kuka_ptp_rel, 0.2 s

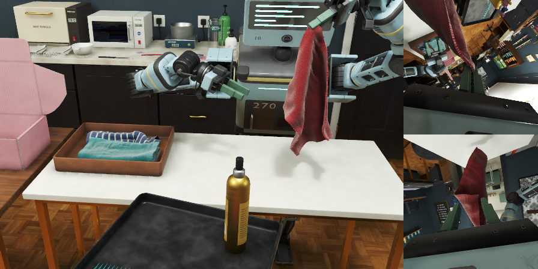R joints 119 65 -57 118 122 -47 -21, 498 -150 1062, 31 89 -34, -95 32 -1, 45. L joints 154 27 -60 79 107 -73 -45, 544 34 1282, 42 -78 -47, 73 -1 68, 3. Torso joints 263. Base. Camera 1688 -160 1477, -90 -9 -43, -10 99 1

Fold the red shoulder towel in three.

L: GRIP(3.3)
